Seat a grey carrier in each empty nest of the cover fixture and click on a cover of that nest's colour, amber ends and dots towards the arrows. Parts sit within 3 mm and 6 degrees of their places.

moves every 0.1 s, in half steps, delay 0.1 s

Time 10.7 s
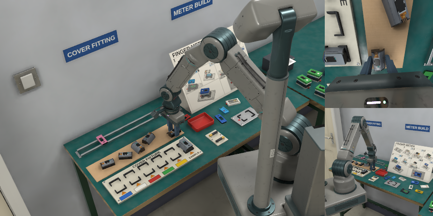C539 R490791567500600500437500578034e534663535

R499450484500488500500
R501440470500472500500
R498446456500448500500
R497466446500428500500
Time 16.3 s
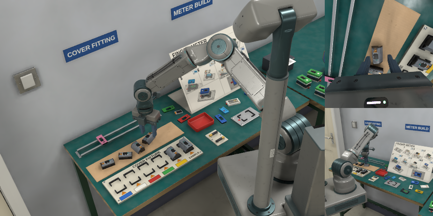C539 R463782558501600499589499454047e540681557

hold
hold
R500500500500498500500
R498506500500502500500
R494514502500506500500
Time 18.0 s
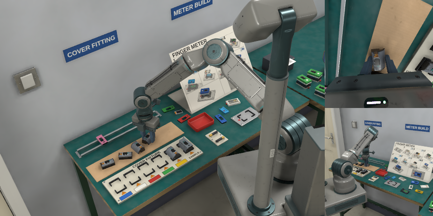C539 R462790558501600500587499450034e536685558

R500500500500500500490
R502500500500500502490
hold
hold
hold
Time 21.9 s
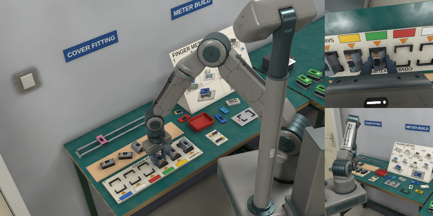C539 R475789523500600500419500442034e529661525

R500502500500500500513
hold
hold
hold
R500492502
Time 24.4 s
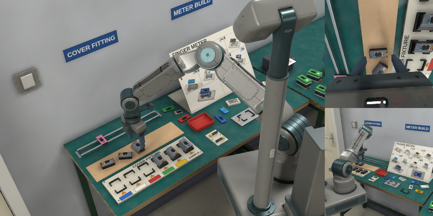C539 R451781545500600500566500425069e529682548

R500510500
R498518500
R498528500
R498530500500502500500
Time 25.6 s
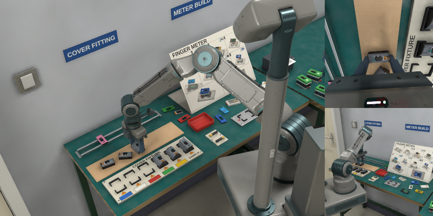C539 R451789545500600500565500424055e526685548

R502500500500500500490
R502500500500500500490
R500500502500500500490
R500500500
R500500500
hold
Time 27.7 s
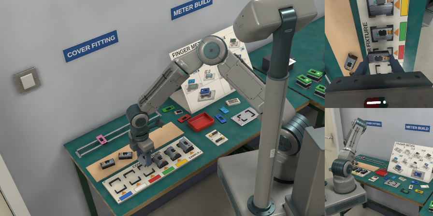C539 R461780516500600500558501419055e529669537

hold
R502504500
R500500502
hold
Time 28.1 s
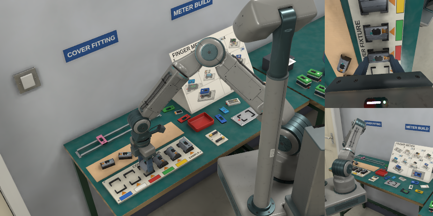C539 R462783513500600500559500419055e527670536

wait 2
R500506500
R498512498
R498514498
R498512500
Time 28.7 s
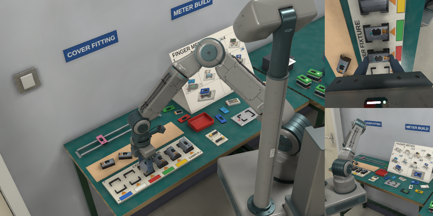C539 R462784513500600500558500419055e527671536

R500512500
R502512500
hold
hold
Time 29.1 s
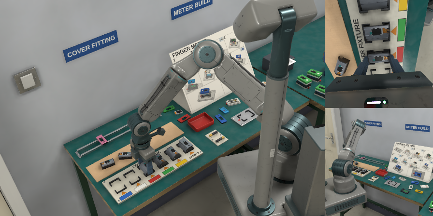C539 R461787513500600500558500419055e526672536

R500500500
hold
hold
R500500500500500500514
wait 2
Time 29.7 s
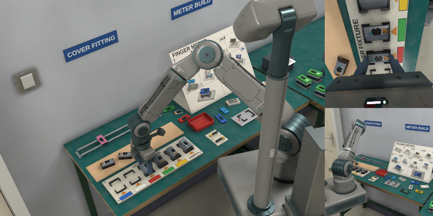C539 R462787513500600500558500419064e526672536

hold
R500492500
R500478500
R489462511500506500500
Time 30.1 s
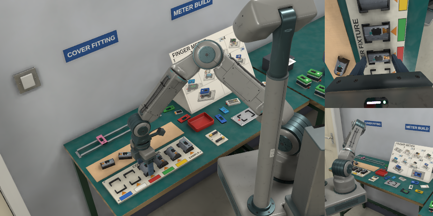C539 R461786513500600500558500419069e526672536

R469450530500518500500
R443454557500538500500
R420472580500560500500e478538509
R414494586500566500478
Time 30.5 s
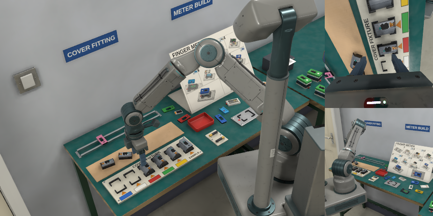C539 R454778521500600500544500410069e527671536

R422512578500558500500
R443520555500538500500
R469526532500518502500
R489522513500506502500
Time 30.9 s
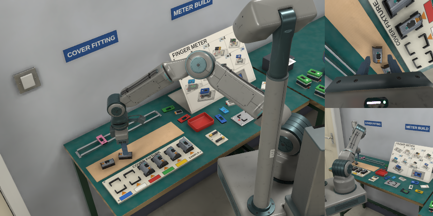C539 R439780535501600500510499400047e519683537

R498510504
hold
hold
hold
R502510500500504500500
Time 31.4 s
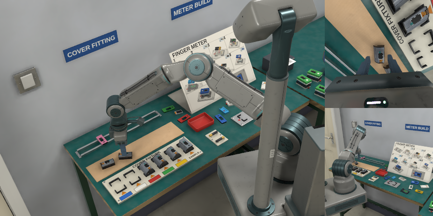C539 R439782535500600500508500400047e518685537

R500522498500508500500
R500534498500508500500
R500538498500506500500
R500532500
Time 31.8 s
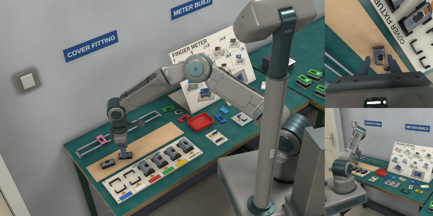C539 R439786535500600500505500400047e517687537

R500522500
hold
hold
hold
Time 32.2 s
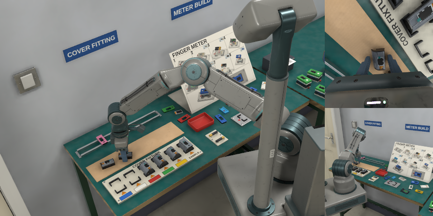C539 R439791535500600500503500400047e516689537

R502500500500500500460
R502500500500500500460
R500500502500500500466
hold
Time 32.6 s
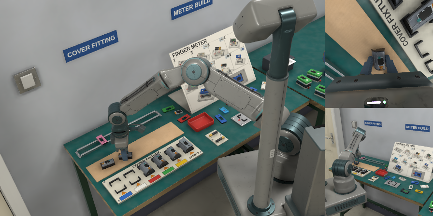C539 R439791535500600500503500400034e516689537

R500500500
hold
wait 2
R500486500
R502472498500498500500
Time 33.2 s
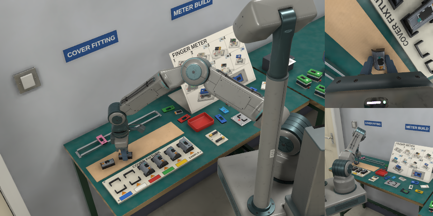C539 R439791535500600500503500400034e516689537

R504452490500486500500
R509442478500470500500
R509448470500446500500
R510466465500426500500
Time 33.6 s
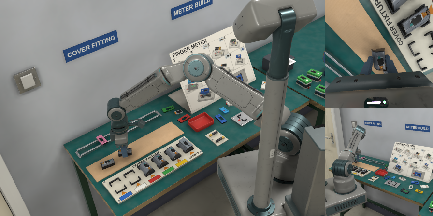C539 R439783533500600500513500401034e518684537

R512482463500414498500e511494511
R512488461500412498500e511498513
R514492459500414500500e507500512
R514498457500414500500e504500508
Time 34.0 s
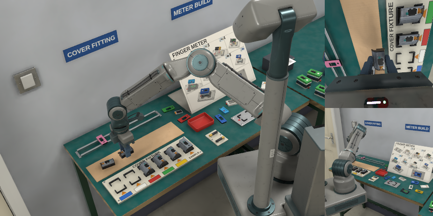C539 R442777526500600500563500422034e520682538

R512498459500414500500e504502508
R512500457500414500500e500506506
R512502457500414500500e500508508
R514504459500412500500e498510508
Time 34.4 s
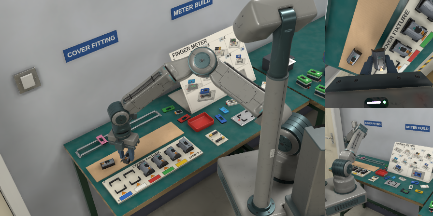C539 R444777518500600500596500471034e521682540

R514506461500412500500e496512506
R514510459500414498500e496516506
R512520457500422498500
R512530459500432500500
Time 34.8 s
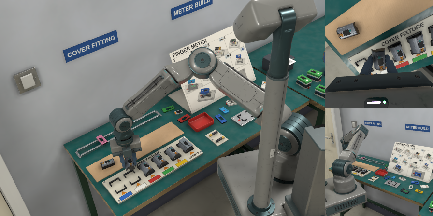C539 R447778510500600500595500530034e521684541

R509532474500458500500
R505528488
R500516498
hold
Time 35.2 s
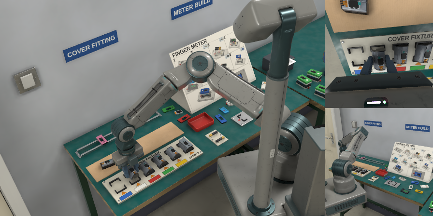C539 R448784504500600500581500559034e519688541

R500500500
hold
hold
R500506500
R500510500
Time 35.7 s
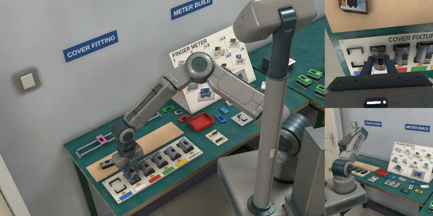C539 R448785504500600500581500559034e518688541

R500514500
R500514500
R500514500
R500512500
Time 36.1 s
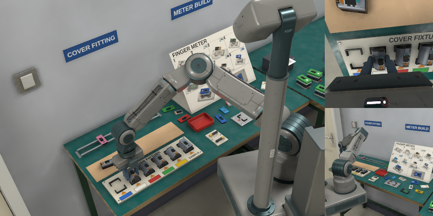C539 R448787504500600500581500559034e518690541

hold
hold
R500502500500500500513
hold
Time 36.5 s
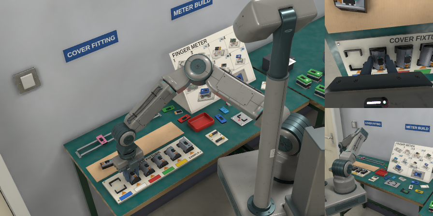C539 R448788504500600500581500558034e517691541

hold
hold
R500498500
R500488500
R500474500
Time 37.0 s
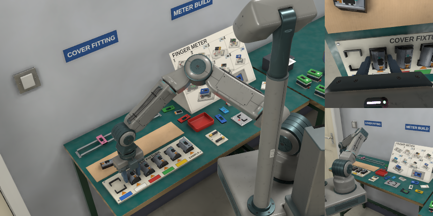C539 R448789504500600500581500558047e517691541

R490456508500512500500
R479446517500528500500
R469454526500552500500
R465470528500572500500e493494486
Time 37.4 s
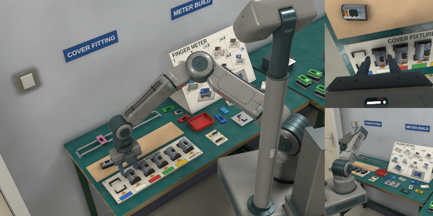C539 R445780506500600500588500548047e519687540

R463484528500582500500e487504485
R461490530500584502500e485508485
R461496530500582502500
R459498530500582500500
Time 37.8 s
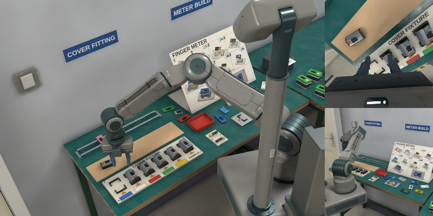C539 R438777512500600500600500494047e517687537

R460500532500584500500
R461500530502584500500
R461500530502584502500
R461504530500582502500
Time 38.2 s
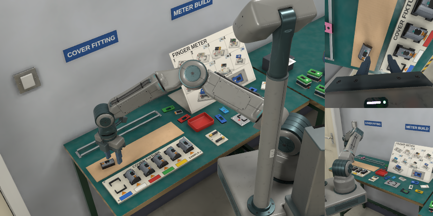C539 R430777518501600500580500441047e513690532

R460512532500572500500
R462518532500560500500
R471524521500536500500
R487522511
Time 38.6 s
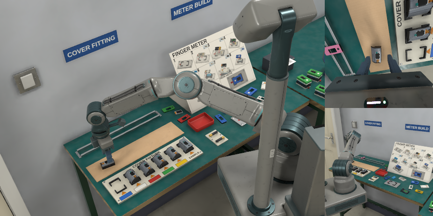C539 R422780524501600500544500410047e507697527

R496514504
hold
hold
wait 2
R500510500
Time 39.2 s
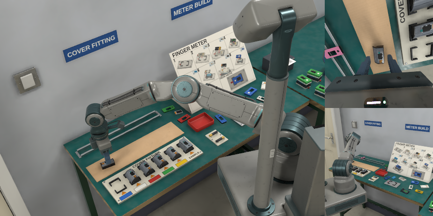C539 R421782525501600500542500409047e506701526

R498522500
R498534500
R498536500
R500530500
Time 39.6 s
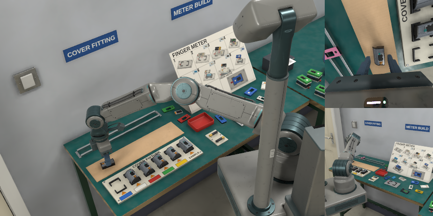C539 R420786525500600500543500409047e505703526

R500520500
R502510500
R502504500
hold
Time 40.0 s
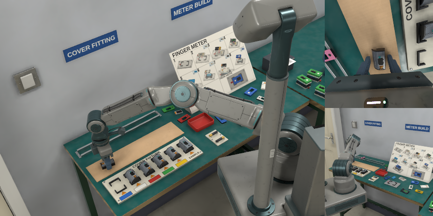C539 R420791525500600500543500410047e504705526

R500500500500500500460
R500500500500500500460
R500500500500500500460
R500500500500500500490
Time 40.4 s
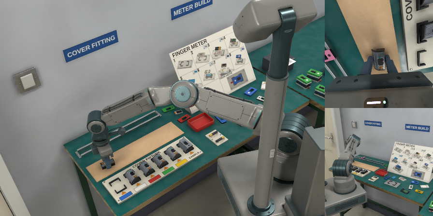C539 R420791525500600500543500409034e504706526

R500500500500500500490
R502500500500500500490
hold
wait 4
R500488500
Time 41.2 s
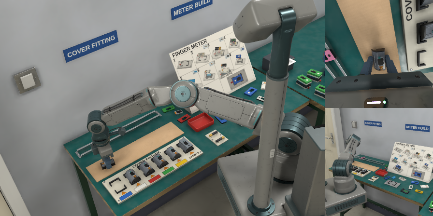C539 R421791525500600500543500409034e504705526

R500472498500498500500
R506450490500488500500e510472508
R511438479500474500500
R515444469500450500500
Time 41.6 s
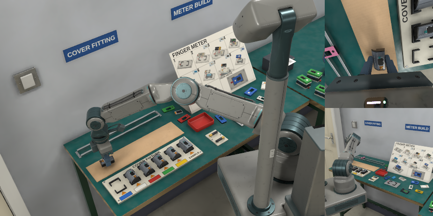C539 R421784524500600500547500412034e505703527

R518464459500430500500
R522482455500418500500
R522488455500416500500
R524494453500416498500
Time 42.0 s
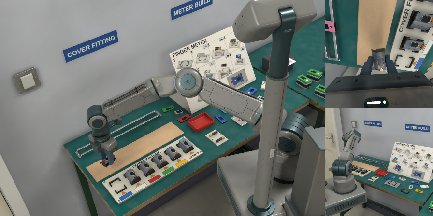C539 R425777516500600500583500444034e508695528

R522498451500416498500
R524500451500416500500e506494510
R524502451500416500500
R522506453500418500500
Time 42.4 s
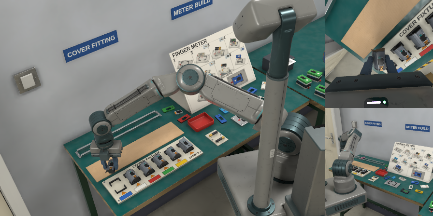C539 R429777506500600500600500498034e510692529

R522512453500418498500
R522522455500426500500
R520530459498440500500
R513532471498464500500
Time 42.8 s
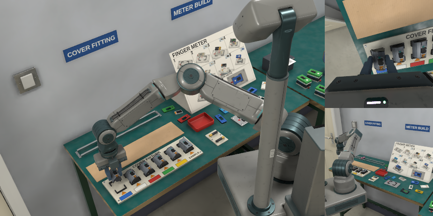C539 R434780497500600500587500550034e510692530

R505528486
hold
R502506500
hold
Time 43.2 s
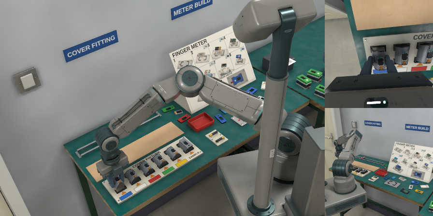C539 R435785494500600499581500559034e509695530

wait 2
R500506500502500500500
R500512500
R500516500
R500514502
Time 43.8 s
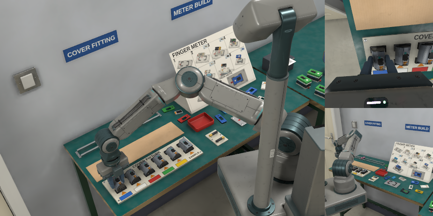C539 R435786494500600500581500559034e509695529

R500512502
R500510500
R500506500
hold
